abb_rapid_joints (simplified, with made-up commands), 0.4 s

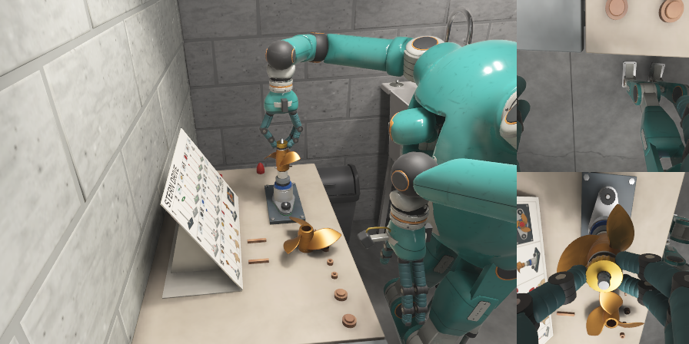R joints 89 59 -61 108 94 -96 -119, 443 -156 1004, 2 1 -100, -99 -14 -2, 23, tips 0 -21 145, 12 19 146, -12 20 146. L joints 53 97 -53 143 -94 75 -28, 276 307 907, 0 0 -100, 0 -100 0, 126, tips 0 75 145, 12 -74 147, -12 -74 147. Torso joints 473. Base. Camera 535 842 1453, -2 -88 -47, -100 5 -5
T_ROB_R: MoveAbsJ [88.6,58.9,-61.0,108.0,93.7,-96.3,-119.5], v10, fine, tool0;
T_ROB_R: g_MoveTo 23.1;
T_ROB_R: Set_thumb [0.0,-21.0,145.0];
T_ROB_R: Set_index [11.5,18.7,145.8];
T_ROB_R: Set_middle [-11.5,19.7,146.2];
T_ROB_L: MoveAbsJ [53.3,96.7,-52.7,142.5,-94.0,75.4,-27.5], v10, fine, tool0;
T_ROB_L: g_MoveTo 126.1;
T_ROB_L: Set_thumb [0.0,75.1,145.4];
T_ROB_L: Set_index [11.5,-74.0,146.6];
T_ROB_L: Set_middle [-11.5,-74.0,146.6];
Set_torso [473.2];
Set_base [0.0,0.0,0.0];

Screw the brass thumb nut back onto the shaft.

T_ROB_R: MoveAbsJ [89.7,59.9,-62.7,108.8,94.4,-95.1,-64.1], v20, fine, tool0;
T_ROB_R: g_MoveTo 7.5;
T_ROB_R: Set_thumb [0.0,-1.0,137.0];
T_ROB_R: Set_index [11.5,5.8,140.8];
T_ROB_R: Set_middle [-11.5,4.7,140.2];
T_ROB_L: MoveAbsJ [53.3,96.8,-52.6,142.6,-94.0,75.4,-27.4], v10, fine, tool0;
Set_base [-0.1,0.2,0.0];
